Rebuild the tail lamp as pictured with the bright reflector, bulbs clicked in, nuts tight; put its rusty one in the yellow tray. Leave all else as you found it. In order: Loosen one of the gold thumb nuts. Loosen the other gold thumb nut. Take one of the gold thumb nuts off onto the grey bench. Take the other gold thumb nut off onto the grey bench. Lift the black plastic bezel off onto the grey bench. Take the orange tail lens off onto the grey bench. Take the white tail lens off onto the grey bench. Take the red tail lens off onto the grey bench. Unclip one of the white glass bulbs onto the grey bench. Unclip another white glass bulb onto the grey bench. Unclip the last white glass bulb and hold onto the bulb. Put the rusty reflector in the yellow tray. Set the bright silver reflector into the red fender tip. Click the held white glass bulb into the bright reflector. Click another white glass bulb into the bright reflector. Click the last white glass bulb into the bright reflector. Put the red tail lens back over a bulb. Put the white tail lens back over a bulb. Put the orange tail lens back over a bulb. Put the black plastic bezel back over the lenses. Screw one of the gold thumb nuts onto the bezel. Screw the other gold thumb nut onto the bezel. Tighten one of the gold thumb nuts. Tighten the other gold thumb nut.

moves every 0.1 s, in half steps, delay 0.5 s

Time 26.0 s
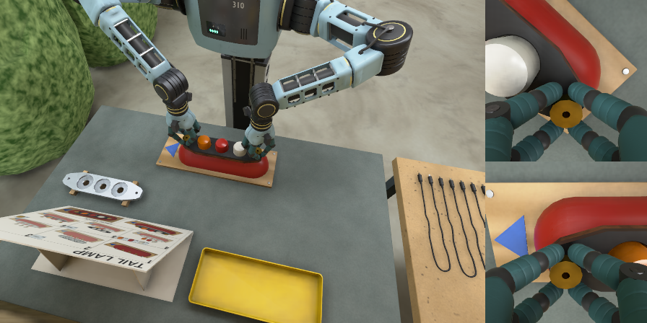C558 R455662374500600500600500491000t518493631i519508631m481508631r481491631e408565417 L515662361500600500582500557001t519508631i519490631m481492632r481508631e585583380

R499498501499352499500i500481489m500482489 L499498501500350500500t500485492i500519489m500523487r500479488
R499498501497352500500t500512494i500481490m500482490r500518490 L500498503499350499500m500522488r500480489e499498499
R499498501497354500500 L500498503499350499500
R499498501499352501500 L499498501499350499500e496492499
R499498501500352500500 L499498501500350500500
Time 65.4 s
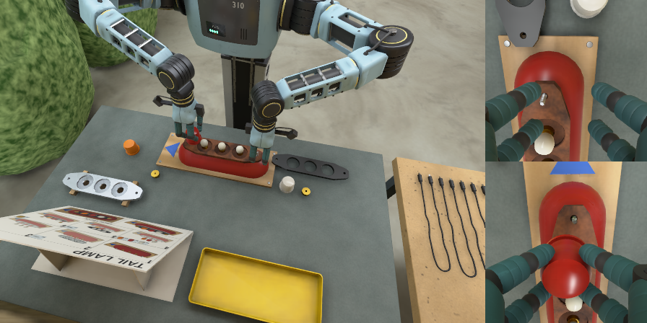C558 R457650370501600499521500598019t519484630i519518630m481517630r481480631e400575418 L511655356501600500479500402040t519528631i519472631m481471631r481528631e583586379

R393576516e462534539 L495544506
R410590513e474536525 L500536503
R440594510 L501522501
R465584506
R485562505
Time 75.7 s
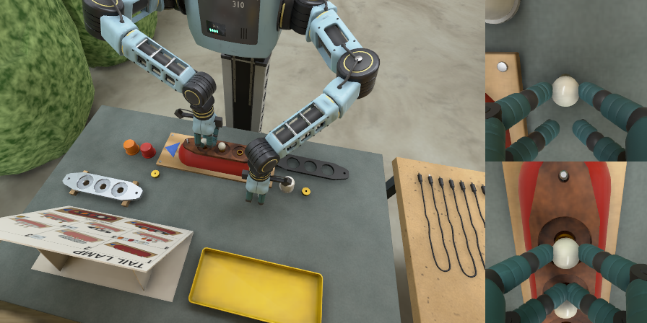C558 R474662370500600500521500598017t518483631i519517631m481506627r481495627e414582409 L514678330500600500479500402019t519517632i519482631m481487630r481514630e571596373

Rt500506499i500490497m500501501r500499501 Lt500510500i500489500m500489501r500512501
Rt500505499i500491498m500502501r500498501 Lm500489501
Ri500492498m500503501r500498501 Lt500506500i500495500m500491501r500509501
R499496501i500493498r500497501 L497494503r500505500
R499484501t500504499m500503501 L497482503
R496468504i500494498 L495464506
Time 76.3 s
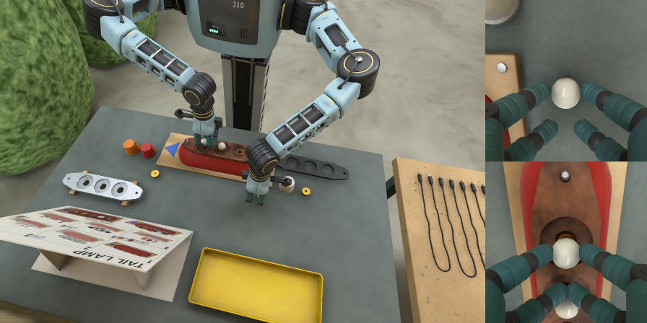C558 R474662369500600500521500598019t518482631i519517631m481507628r481494628e414582409 L514679330500600500479500402028t519522632i519478631m481482630r481518631e572596373

R482454511 L485442519t500499500m500499500
R461448522r500498500 L472424537
R428458537m500501500 L452422559
R396476552e408476560 L437428575
R375496560500500500500e399484573 L426440587
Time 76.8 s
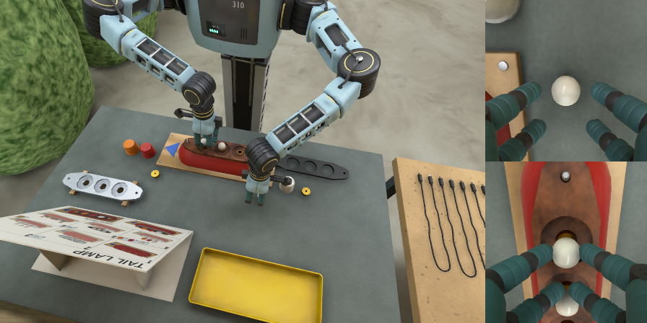C558 R474660369500600500521500598019t518482632i519518632m481511630r481491630e413581410 L514676330500600500479500402039t519528632i519472632m481474631r481527631e572595373

R369510564m500501500 L421452593
R370522566t500503499 L418462596
R371532564 L417468597e446480488
R376546563 L418478599e440484489
R381560560 L422490594e436488490
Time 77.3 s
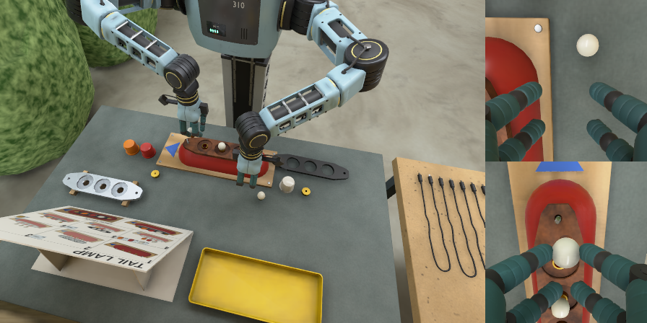C558 R459653376500600499521501598020t518482632i519518632m481512630r481489630e399575419 L504662341500600499479499402038t519527632i519472631m481473631r481527631e572589373

R398578553 L437510578
R419592542 L455526556
R448588528e477554531 L476534532
R472574515e490544508 L492534515
R489552509 L500528506
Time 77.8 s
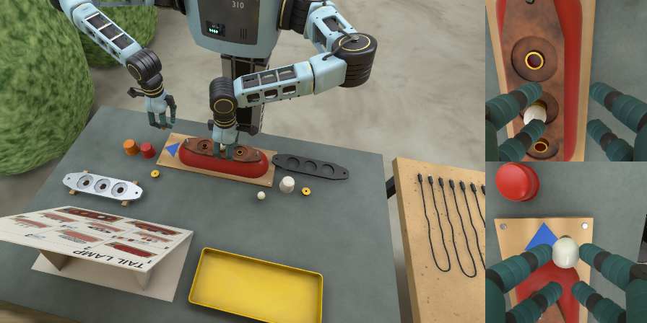C558 R432660389501600499521501598020t518482632i519518632m481512630r481489630e380579439 L487656361500600499479499402038t519527632i519472631m481473631r481527631e561585371

R497532506 L503522503
R502518504
L501506501
hold
hold
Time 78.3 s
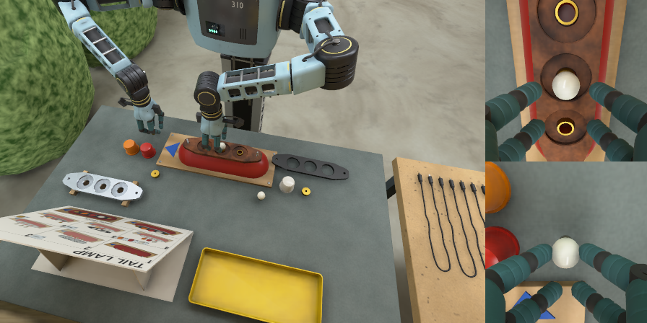C558 R421677394500600500521500598020t518482632i519518632m481512630r481489630e375588446 L481662368500600500479500402038t519527632i519472632m481473631r481527631e555587370

hold
Lt500493500i500507500m500506500r500494500
L501498501500502500500t500487500i500513500m500512500r500488500
Lt500487500i500513500m500512500r500488500
Lt500493500i500511500m500511500r500489500
Lt500500499i500501499m500505500r500494500
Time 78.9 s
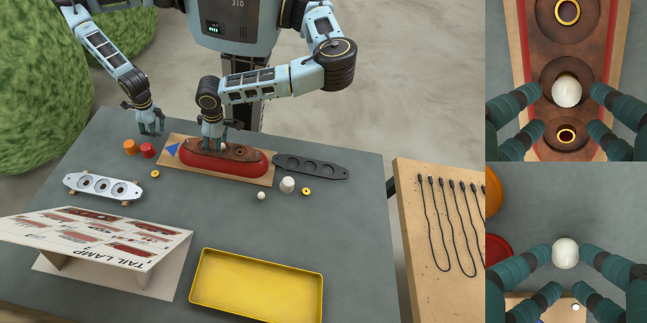C558 R421679394500600500521500598020t518482632i519518631m481512630r481489630e375589445 L481664368500600500479500402038t519527632i519472631m481473631r481527631e555588370

Lt500493497i500508497m500504498r500496498
Lt500485494i500519492m500513494r500487494
Lt500478491i500529487m500522488r500478488
Lt500477490i500532484m500523487r500477487
Lm500517490r500482490
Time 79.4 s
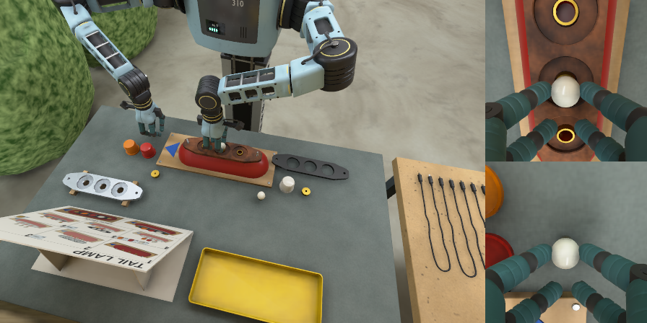C558 R421679394500600500521500598020t518482632i519518631m481512630r481489630e375589445 L481663368500600500478500402021t519519633i519481633m481486631r481514631e555588370

Lr500483490
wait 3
L501494501
L501490501500498500500
hold
L502490504
hold
L501498501
hold
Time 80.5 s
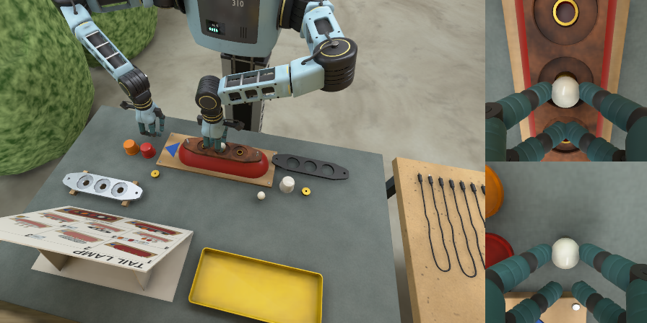C558 R421679394500600500521500598020t518482631i519518631m481512630r481489630e375589445 L481663368500600500478500402018t519516631i519482632m481495627r481505627e555588370

hold
R500500503t500502499i500497499 Lt500493497i500514495m500507496r500493496
Rt500501500i500501500 Lt500501500i500501500m500499500r500499500
R501498501t500498500i500502500m500502500r500498500 Lt500499500i500501500m500501500
Rt500496500i500504500m500505500r500495500 Lt500498500i500501500m500501500r500499500
